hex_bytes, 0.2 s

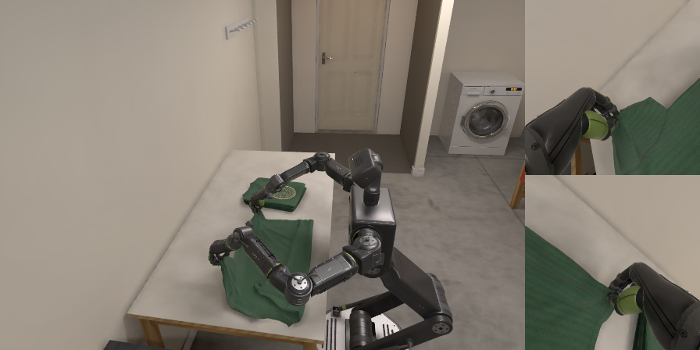R -96 1123 1599, -6 100 1, -98 -6 20, 0, tips 15 47 121, 19 59 126, 4 56 124, -13 51 122, -28 53 109. L -241 1045 1146, -13 99 5, 91 14 -40, 0, tips 16 -47 121, 24 -59 125, 4 -58 124, -12 -54 122, -28 -56 109. Base. Camera 1201, -3 49 87, 100 6 0

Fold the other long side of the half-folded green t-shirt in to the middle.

7FA7997BD800800800FFF80080080080080080080080080080080080080080080084490E7497E77F474CFFF800800800800800800800800800800800800800800800800800800
